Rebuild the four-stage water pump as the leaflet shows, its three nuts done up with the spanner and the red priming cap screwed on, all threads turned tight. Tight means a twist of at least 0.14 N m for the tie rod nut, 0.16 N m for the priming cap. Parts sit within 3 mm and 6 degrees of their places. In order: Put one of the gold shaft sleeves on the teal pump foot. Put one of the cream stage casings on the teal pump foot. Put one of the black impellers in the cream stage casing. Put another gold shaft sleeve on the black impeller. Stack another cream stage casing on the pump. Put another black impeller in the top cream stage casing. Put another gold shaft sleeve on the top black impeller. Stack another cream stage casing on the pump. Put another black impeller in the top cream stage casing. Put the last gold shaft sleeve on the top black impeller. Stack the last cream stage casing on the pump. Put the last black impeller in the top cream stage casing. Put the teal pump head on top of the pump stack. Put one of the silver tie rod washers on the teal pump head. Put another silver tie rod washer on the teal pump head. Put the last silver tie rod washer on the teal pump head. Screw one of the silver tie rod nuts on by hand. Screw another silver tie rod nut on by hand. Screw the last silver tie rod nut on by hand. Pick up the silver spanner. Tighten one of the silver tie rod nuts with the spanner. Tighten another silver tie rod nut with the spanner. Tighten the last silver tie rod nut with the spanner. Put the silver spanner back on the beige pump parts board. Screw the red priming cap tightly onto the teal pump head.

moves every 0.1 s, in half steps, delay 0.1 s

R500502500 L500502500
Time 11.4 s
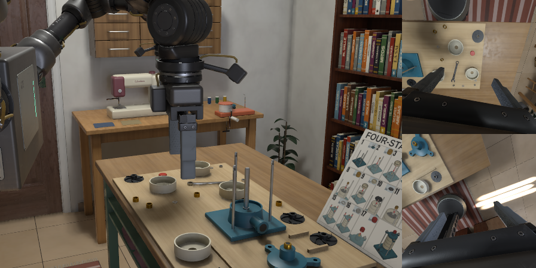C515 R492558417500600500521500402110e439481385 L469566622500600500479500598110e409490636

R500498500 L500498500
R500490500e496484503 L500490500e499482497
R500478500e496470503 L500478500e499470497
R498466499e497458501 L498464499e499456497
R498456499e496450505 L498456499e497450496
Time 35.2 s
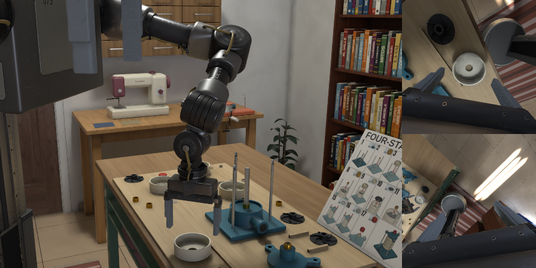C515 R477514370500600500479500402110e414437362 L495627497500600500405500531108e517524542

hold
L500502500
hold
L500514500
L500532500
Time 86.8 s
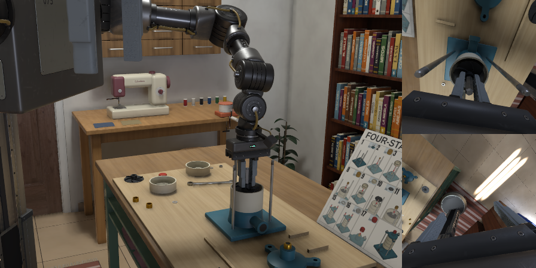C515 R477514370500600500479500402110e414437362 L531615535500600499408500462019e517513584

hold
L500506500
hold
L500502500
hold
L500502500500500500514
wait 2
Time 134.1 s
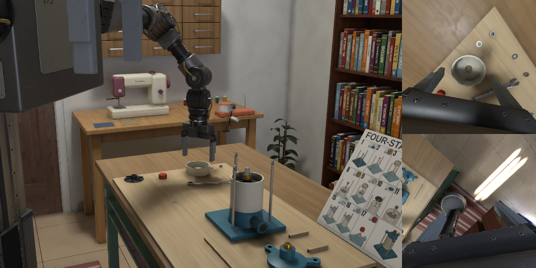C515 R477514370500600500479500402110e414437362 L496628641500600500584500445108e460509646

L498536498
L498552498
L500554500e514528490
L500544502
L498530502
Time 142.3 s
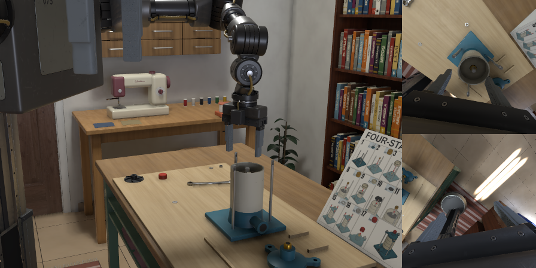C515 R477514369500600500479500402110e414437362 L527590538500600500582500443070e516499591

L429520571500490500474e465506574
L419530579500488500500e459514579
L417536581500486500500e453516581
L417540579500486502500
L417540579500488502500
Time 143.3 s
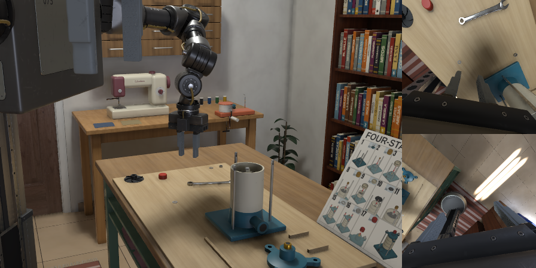C515 R477514370500600500479500402110e414437362 L486606578501600500593500463036e485511633

L419540579500488500500
L417540579500488500500
L419538577500486500500
L417538579500486500500
L417538581498486500500
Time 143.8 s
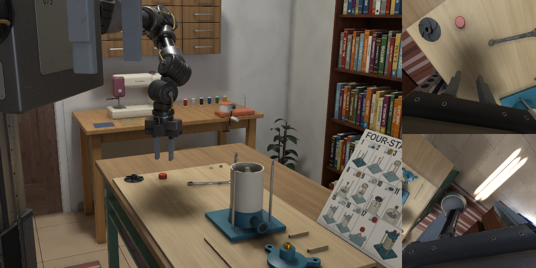C515 R477514370500600500479500402110e414437362 L468615596500600500596500472036e463511645

L417538579498488500500
L417538579500488500500e424460519
L423538575500488500500e450464511
L429536571500488500500e472470506
Re500492504 L445536557500490498500e492486502
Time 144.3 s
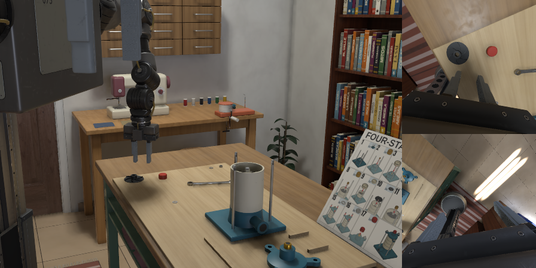C515 R477514370501600500479500402110e414437362 L447624616500600500599500483036e443503652

L457536541500494498500e504502500
L476536522500496500500e512514500
L492532508
L500522500
hold
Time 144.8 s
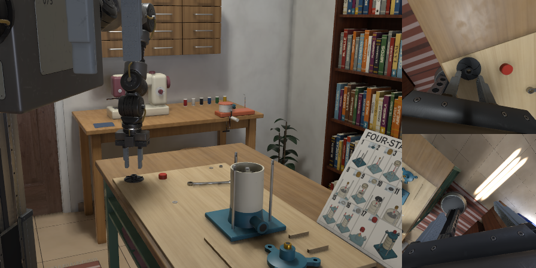C515 R477514370500600500479500402110e414437362 L440632623500600500599500487036e445505651

hold
hold
L498522500500496500500
L498542500500494500500
L498548500
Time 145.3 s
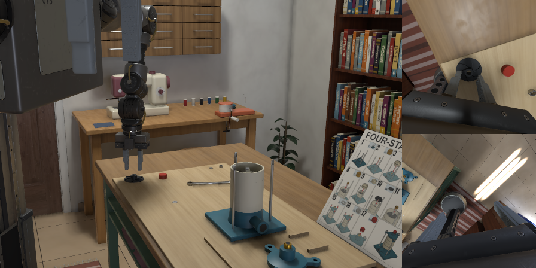C515 R477514369501600500479500402110e414437362 L440634623500600500599500489036e446507651

L500536500500498500500
L500520500
hold
hold
L498502500
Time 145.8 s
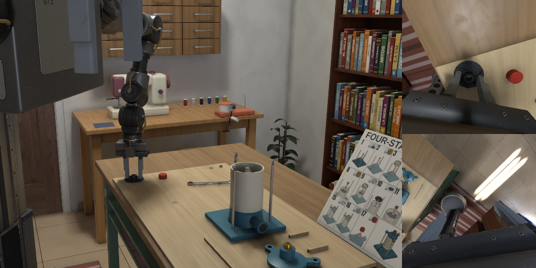C515 R477514370500600500479500402110e414437362 L440640623500600500600500490036e450514649

hold
L500504500500500500481
hold
hold
hold
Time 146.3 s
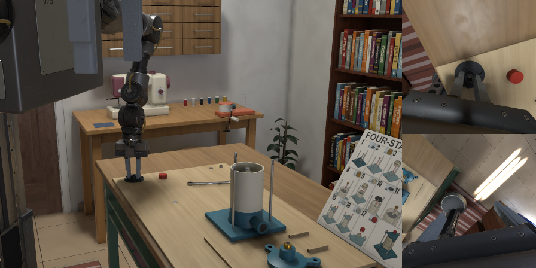C515 R477514370500600500479500402110e414437362 L440640623500600500600500490019e450515649

hold
hold
L502492500
L504474496
L514462486500502500500
L528460470500506500500
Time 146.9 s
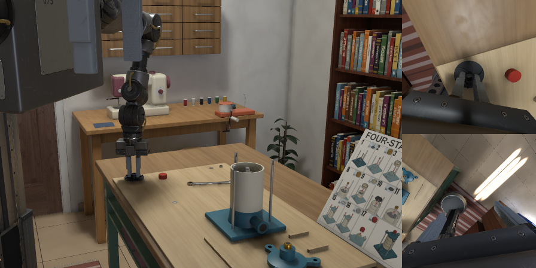C515 R477514370500600500479500402110e414437362 L440638623500600500600500490019e449512650

L547462455500508500500
L561460443500510500500
L571460433500512500500
L575456427500512500500
L575456427500512502500
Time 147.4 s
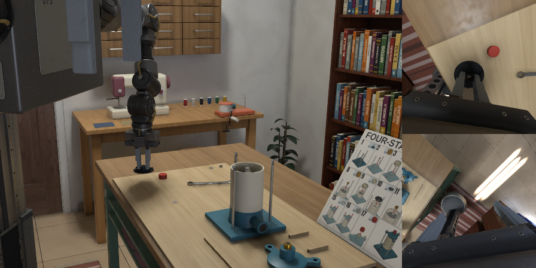C515 R477514370500600500479500402110e414437362 L454626609500600500598500482019e450508650

L575454427500514500500
L575456429500514500500
L575456429500512500500
L577456429500512502500
L577454429502512500500
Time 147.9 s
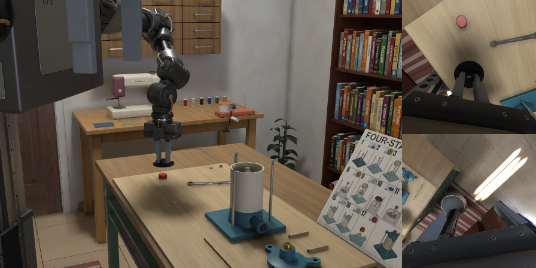C515 R477514370500600500479500402110e414437362 L471615593500600499596499472019e462514645

L577454427502514500500
L575456427502514500500e601498439
L575456427500512502500e601472431
L575454427500512502500e599450425
L575454427500514500500e593432421
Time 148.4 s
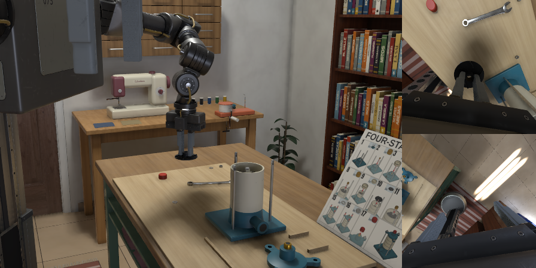C515 R477514370500600500479500402110e414437362 L490603575500600500592500462019e486516631

L573454427500514500500e583422419
Re500494504 L577456425500512500500e575418417
L577462425500512500500e561434417
L579470425500514500500e551454423
L581480423500514500500e545474423
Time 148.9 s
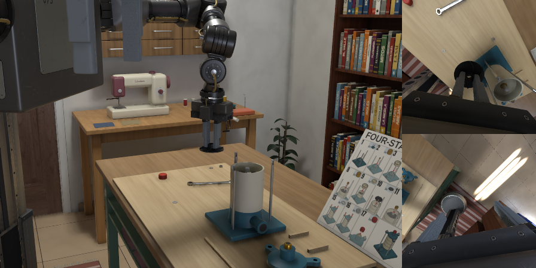C515 R477514369500600500479500402110e414437362 L509592556500600500588500452019e506499611

L579490425500512500500e541480421
L571500431500510500500
L559510443498508498500
L541528459500506498500
L524538476500504498500
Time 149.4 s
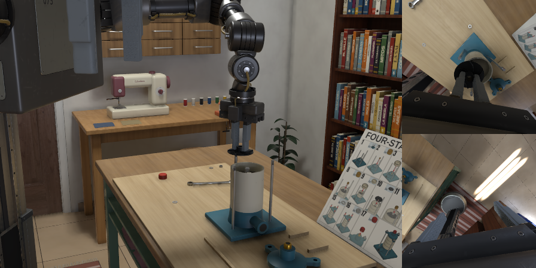C515 R477514369500600500479500402110e414437362 L527589538499600500582500443019e515496592

L512538490
L504526500
L500512502
hold
hold
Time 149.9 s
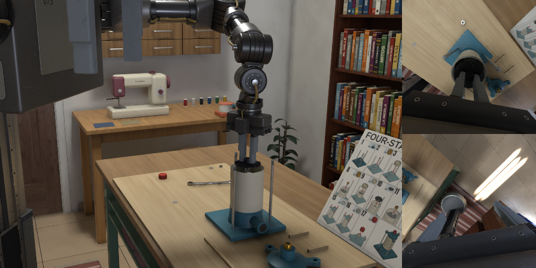C515 R477514370500600500479500402110e414437362 L531596535500600500581500442019e517501588

hold
L500510498500504500500
L502518498500508500500
L502522500
L502520500500504500500
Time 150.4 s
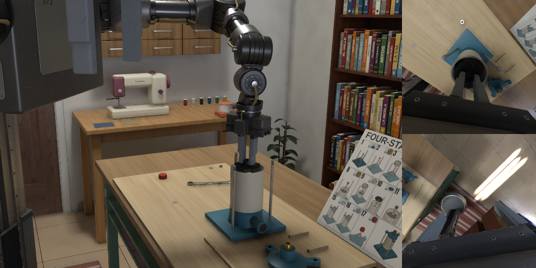C515 R477514369500600500479500402110e414437362 L530597535500600500580500440019e517502587

L500522500
L498522500
L500522500
L500516500
L500510500
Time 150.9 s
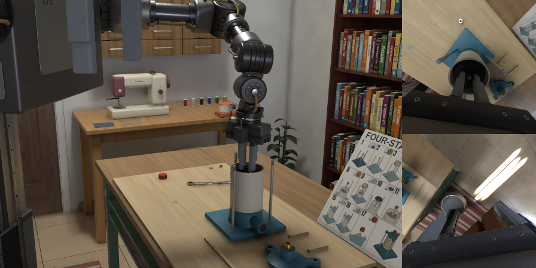C515 R477514370500600500479500402110e414437362 L531602535500600500579500438019e517505586

hold
hold
L500502500500500500530
hold
hold
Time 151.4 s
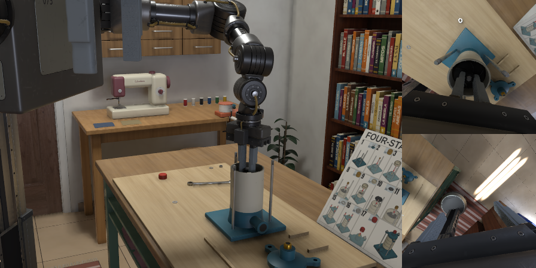C515 R477514370500600500479500402110e414437362 L531603535500600500579500438021e517506586

hold
hold
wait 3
L500500500
L500480500
L500458498
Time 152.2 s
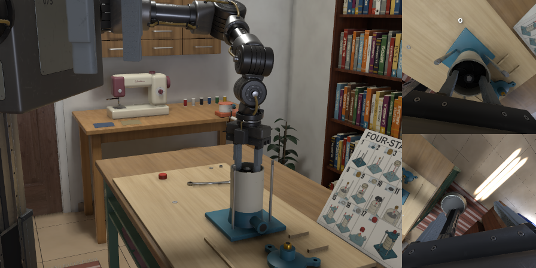C515 R477514369500600500479500402110e414437362 L531603535500600500579500438049e517506586

L504444490
L508444478500498500500e504450484
L517462456
L525486438500496500500
L531518420500496500500
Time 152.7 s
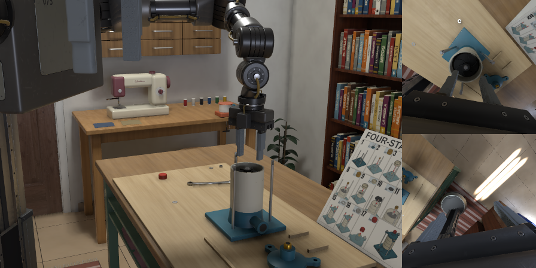C515 R477514370500600500479500402110e414437362 L532591531501600500579500439049e518498584

L535540410500494500500
L535556408500494500500
L537562407500494500500
L537566407500494500500
L537566407500494498500
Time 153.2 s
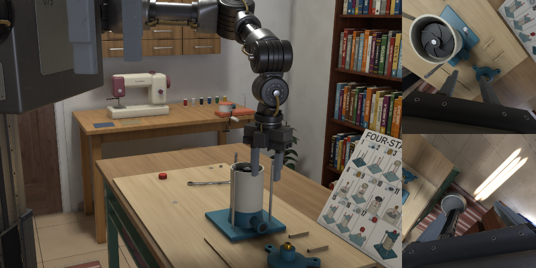C515 R477514369500600500479500402110e414437362 L541600509500600500582501443049e522505560

L537566411500494498500
L533562414498494498500
L527558432
L521554452500496498500
L512546474500498498500
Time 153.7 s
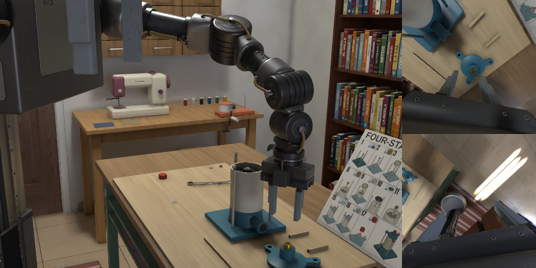C515 R477514369500600500479500402110e414437362 L549616487499600500585501447049e514521527

L506534490
L504522500
L502510500
hold
hold
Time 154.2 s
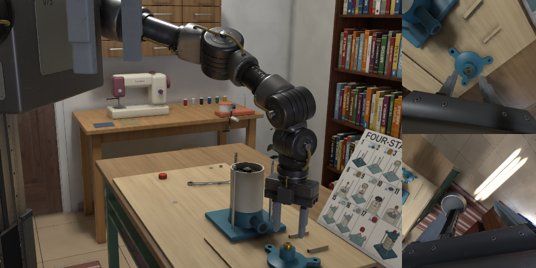C515 R477514370500600500479500402110e414437362 L550622485500600500585500448049e512525523

hold
L500520500
L500540502
L500558502
L502560500
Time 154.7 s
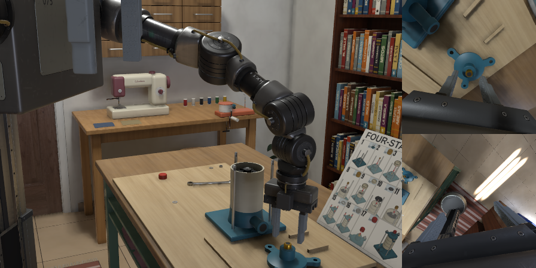C515 R477514369500600500479500402110e414437362 L550627485500600500585500448049e510528521

L500550498
L502532498
L502516498
hold
hold
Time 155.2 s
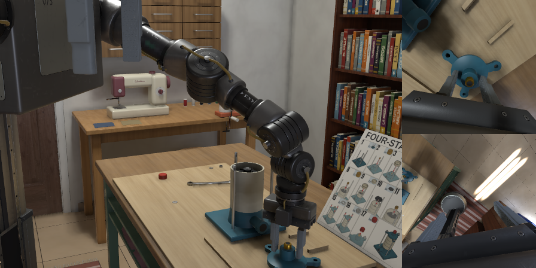C515 R477514369500600500479500402110e414437362 L550635485500600500585500448049e503537514

hold
hold
hold
hold
L504502498
hold
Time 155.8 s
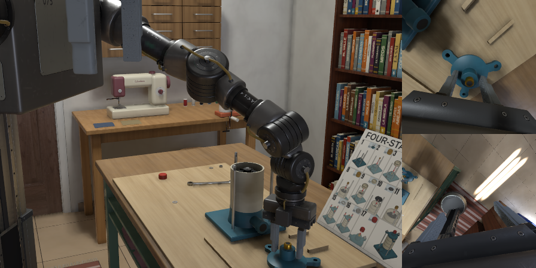C515 R477514369500600500479500402110e414437362 L550635485500600500585500448049e503537514

L504504498
hold
hold
hold
L502504498500500500480
hold
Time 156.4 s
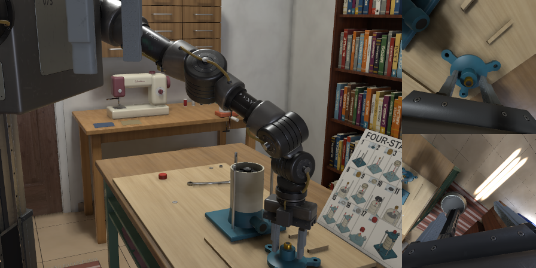C515 R477514369500600500479500402110e414437362 L550635485500600500585500448049e502537513

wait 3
L504502500500500500492
hold
hold
L502492500
L500472502
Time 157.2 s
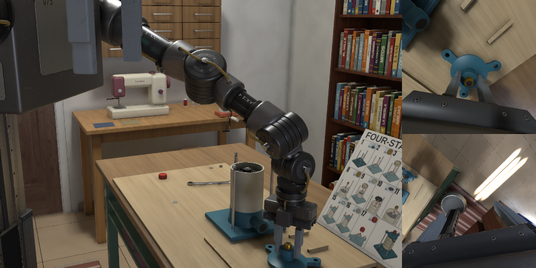C515 R477514369500600500479500402110e414437362 L550635485500600500585500448035e502538513

L500444510
L496416520500502500500e573412595
L490392530
L483384536498504500500
L483384538
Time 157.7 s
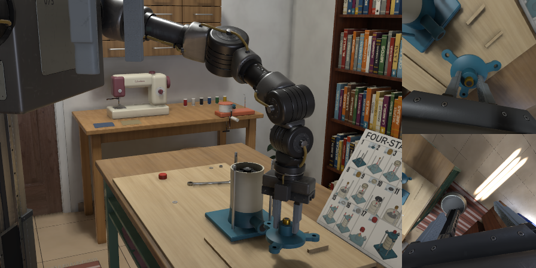C515 R477514370500600500479500402110e414437362 L549615490501600500585499447035e517519535

L483390540
L483390540500502502500e521402566
Re498498504 L481392544500504500500e513390560
L475402558502504500500e505394566
L467418574e501418586
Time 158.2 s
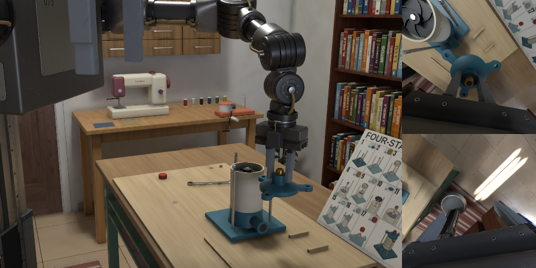C515 R477514369500600500479500402110e414437362 L545592499501600500583499444035e521503549

L461442591500502502500e495442600
L459466603500504502500e488460610
L459488605e485478606
L461494599500502502500e481486600
L465496584e479486588
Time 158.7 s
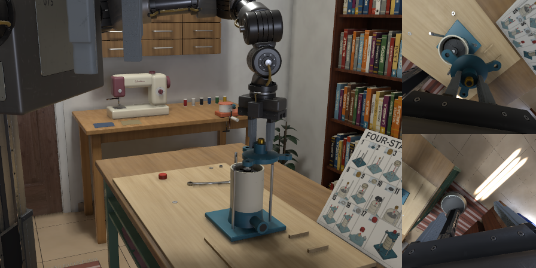C515 R477514370500600500479500402110e414438362 L536582522500600500582500443035e520491573

L469500568500502500500e479492570
L479504542e485496544
L490512522e494504518
L496514508e498502506
Le498496502
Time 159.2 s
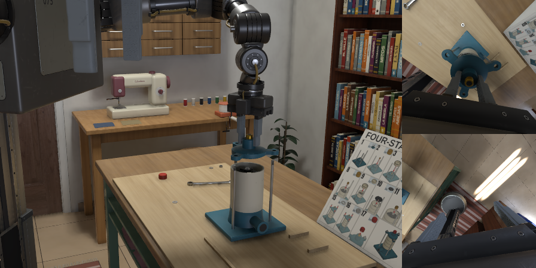C515 R477514370500600500479500402110e414437362 L531584535500600500581500442035e516492588

hold
L498496498500500500500
L496496500
hold
hold
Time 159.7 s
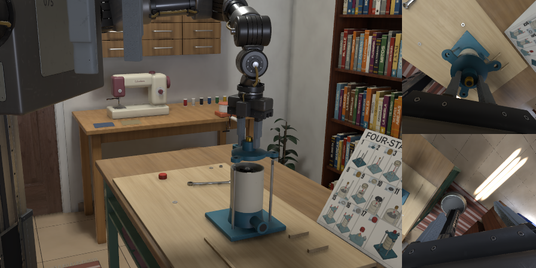C515 R477514370500600500479500402110e414438362 L531585535500600500581500442035e516492588

L498496500
L496494500
hold
hold
hold
hold
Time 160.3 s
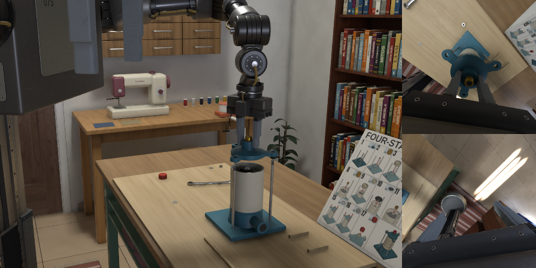C515 R477514370500600500479500402110e414438362 L531585535500600500581500442035e516492589

L500504500
L498512500
L498518500
L498518500
L498522500498500502500
L498526500
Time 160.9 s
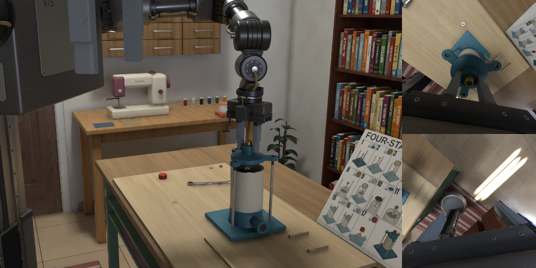C515 R477514370500600500479500402110e414438362 L531588535500600500581500442035e517495588

L498522500500500500500
L498514500
L500506500
hold
L498498500
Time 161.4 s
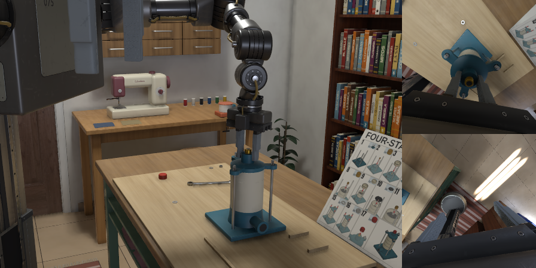C515 R477514370500600500479500402110e414438362 L531594535500600499581500441035e517498588

hold
hold
L498502500500500500510
hold
hold
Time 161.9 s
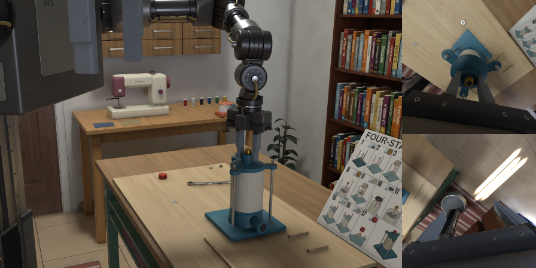C515 R477514370500600500479500402110e414438362 L531594535500600500581500442035e517498588

hold
hold
hold
L500488500
L500462500e496460508
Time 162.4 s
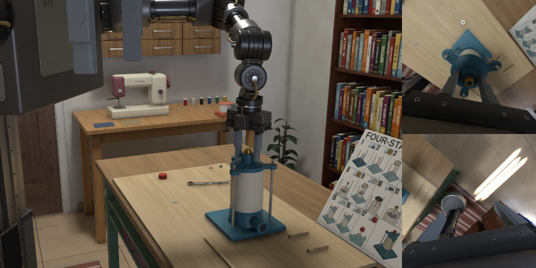C515 R477514370500600500479500402110e414438362 L530594535500600500581500442045e517498588

L500442500
L498444500
L498462500
hold
hold
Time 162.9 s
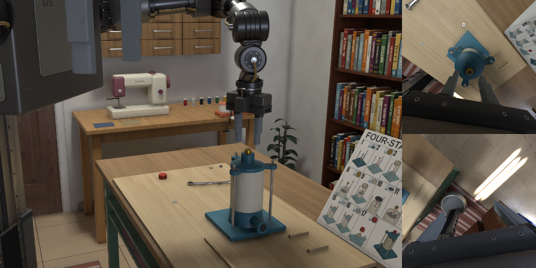C515 R477514369500600500479500402110e414438362 L530582535500600499581500442045e516490589

hold
hold
hold
hold
L494490504500500500485
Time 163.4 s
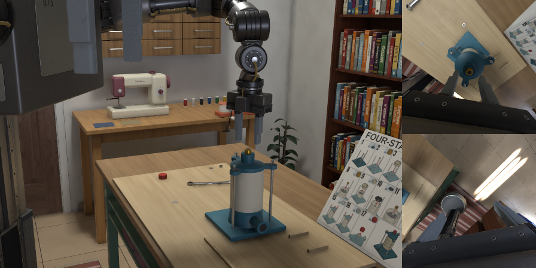C515 R477514369500600500479500402110e414438362 L530582535500600500581500442045e516490589

L486480512
L468484526
L451500537
L439522545500498500500
L435540547
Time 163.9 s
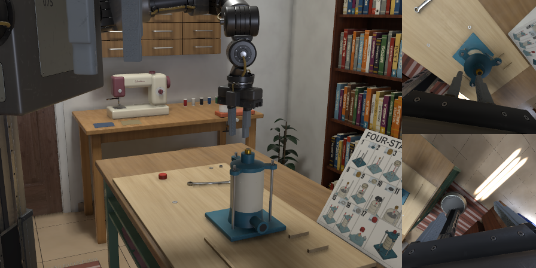C515 R477514369500600500479500402110e414438362 L523580541500600500581500442030e514489595

L433562549e481532548
L433578549500498502500e481540544
L433586551
L431588551500498500500
L431586551
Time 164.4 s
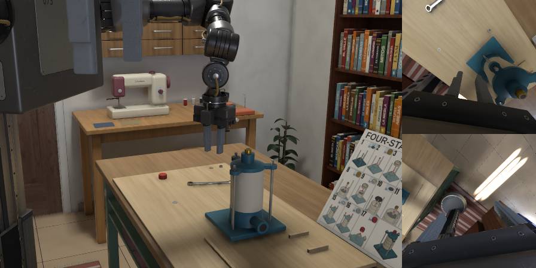C515 R477514369500600500479500402110e414437362 L505599554500600500582500443030e508503608

L431586551500498500500
L431588553
L433586551500498500500
L433586549
L437582547500498498500e451546539
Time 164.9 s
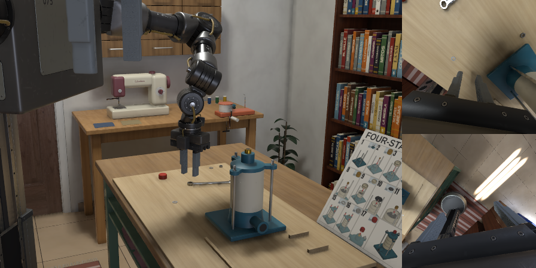C515 R477514370500600500479500402110e414437362 L488620567500600500583500444030e497519619

L445576541e456538533
L462566529e466530524
L478552516498498500500
L492536506
L500520500
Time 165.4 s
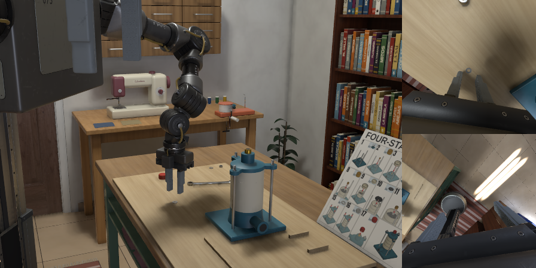C515 R477514370500600500479500402110e414437362 L479635574500600500584500445030e490528624

L500510500500500500500
L500502500
hold
hold
L498518500
L498534500
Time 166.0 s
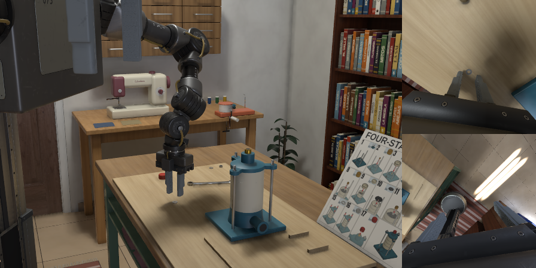C515 R477514370500600500479500402110e414437362 L479636574500600500584500445030e490529623

L498536500
L500528500
L500518500
L500512500
hold
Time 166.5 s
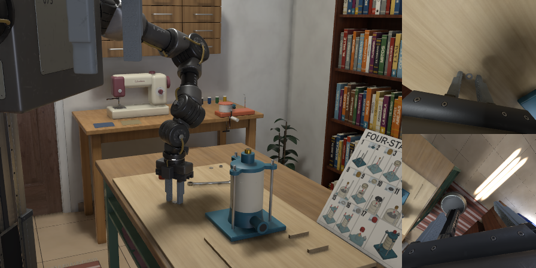C515 R477514370500600500479500402110e414437362 L479642573500600500584500445030e489533622

hold
L500504500500500500484
hold
hold
hold
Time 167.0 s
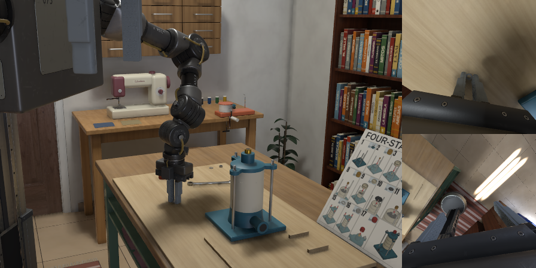C515 R477514369500600500479500402110e414437362 L479642573500600500584500445014e490533622

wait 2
L500506500
L500498500
L500490500
L500480500
L500478500
